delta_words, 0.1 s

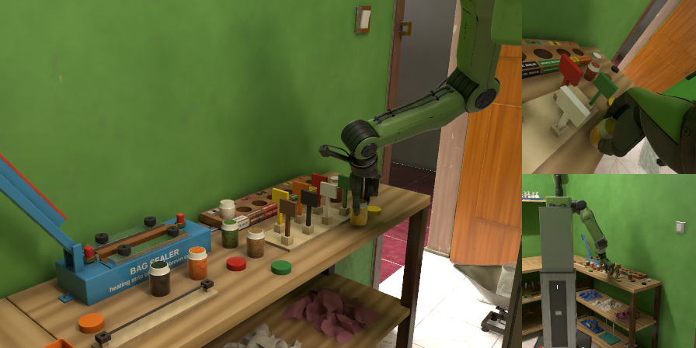R 250 462 1190, 0 100 -1, 42 1 91, 33, tips 15 22 124, 24 70 125, 6 71 125, -10 41 62. Base. Camera 1320, 0 30 95, 100 -1 0

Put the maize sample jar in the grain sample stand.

R left 14 up 38 near 24 tipnear 1 ccw 4 tipleft 1 close 15t502518496i499491498m500490497r500500497 B500500500
